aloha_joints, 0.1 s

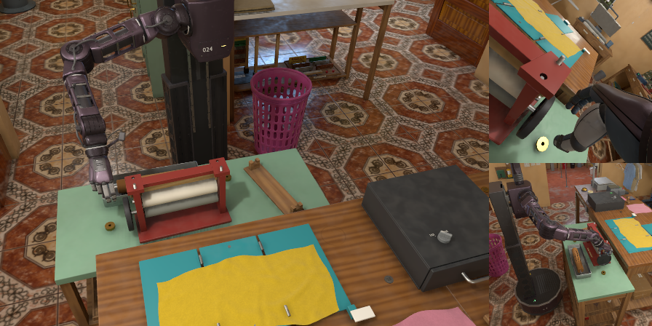R joints 33 83 -53 85 75 -34 17, 458 -500 161, 0 0 -100, 99 -17 0, 44, tips 12 10 104, 20 68 105, 5 67 105, -9 34 55, -18 33 49. Torso joints 743. Base. Camera 1430 -571 1080, -66 35 -66, 46 89 2
[0.569, 1.452, -0.923, 1.477, 1.312, -0.585, 0.295, 0.55, 0.012, 0.010, 0.104, 0.020, 0.068, 0.105, 0.005, 0.067, 0.105, -0.009, 0.034, 0.055, -0.018, 0.033, 0.049, 0.743, 0.000, 0.000, 0.000]

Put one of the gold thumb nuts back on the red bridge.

[0.551, 1.367, -1.013, 1.323, 1.372, -0.454, 0.187, 0.55, 0.012, 0.011, 0.104, 0.020, 0.068, 0.105, 0.005, 0.068, 0.106, -0.009, 0.033, 0.056, -0.017, 0.033, 0.049, 0.742, 0.000, 0.000, 0.000]
